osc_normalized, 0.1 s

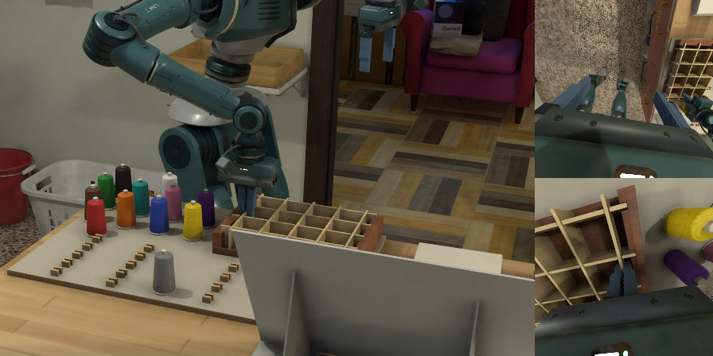R 304 -421 59, 0 1 -100, -98 -21 0, 3. L 410 -75 324, 0 0 -100, 0 -100 0, 110. Base. Camera 1154 -1819 772, -47 81 -36, 86 51 3

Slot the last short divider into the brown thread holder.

[0.000, 0.000, 0.000, 0.000, 0.000, 0.000, 0.66, 0.000, 0.000, 0.000, 0.000, 0.000, 0.000, -1.00, 0.000, 0.000, 0.000]
